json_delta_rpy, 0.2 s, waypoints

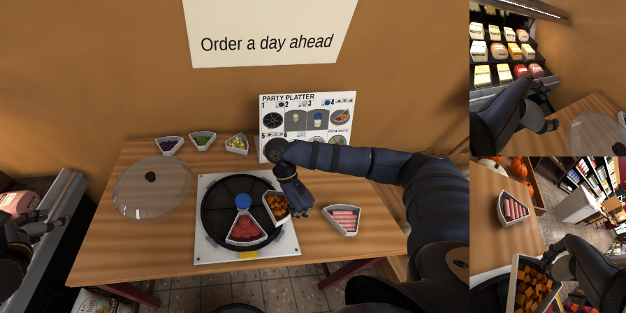R 356 -290 967, -6 12 -99, -85 -53 -1, 0, tips 16 40 123, 23 51 124, 7 51 124, -10 43 56, -22 42 51. L 498 372 1046, 70 -33 -64, -42 -91 0, 52, tips 15 -13 124, 24 -80 125, 6 -80 125, -10 -40 66, -22 -39 60. Base. Head -17 47. Camera 126 -23 1545, 65 -20 -73, -29 -96 0

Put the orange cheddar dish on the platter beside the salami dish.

{"right": {"position": {"x": 3.3, "y": 12.6, "z": -9.3}, "rotation": {"roll": 0.0, "pitch": 0.6, "yaw": 12.0}, "thumb": {"thumb_x": 4.2, "thumb_y": 30.9, "thumb_z": -16.1}, "index": {"index_x": -3.9, "index_y": -16.1, "index_z": -8.6}, "middle": {"middle_x": -2.9, "middle_y": -13.9, "middle_z": -8.8}, "ring": {"ring_x": -0.3, "ring_y": -0.6, "ring_z": -0.6}, "little": {"little_x": 0.4, "little_y": 0.1, "little_z": 0.0}}, "left": {"position": {"x": -0.1, "y": -0.2, "z": 0.0}, "thumb": {"thumb_x": 0.1, "thumb_y": 0.6, "thumb_z": 0.0}, "index": {"index_x": 0.0, "index_y": -0.6, "index_z": 0.0}, "middle": {"middle_x": 0.6, "middle_y": -0.2, "middle_z": 0.0}, "ring": {"ring_x": -0.3, "ring_y": 0.1, "ring_z": 0.6}, "little": {"little_x": 0.2, "little_y": 0.0, "little_z": 0.1}}}
